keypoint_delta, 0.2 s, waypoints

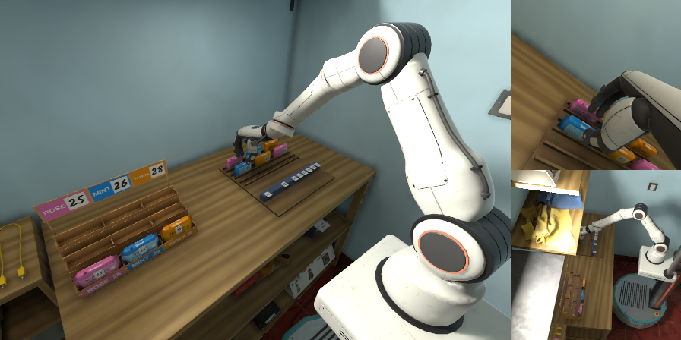R -29 570 885, -15 97 17, -65 -22 73, 35, tips 21 38 177, 34 94 178, 9 95 179, -14 57 94, -31 55 84. Base. Camera 1493, 2 59 81, 100 -4 0

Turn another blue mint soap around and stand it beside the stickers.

R496507503508501492501503499t500500500i500500500m500500500r499500500l501500499 B500500500
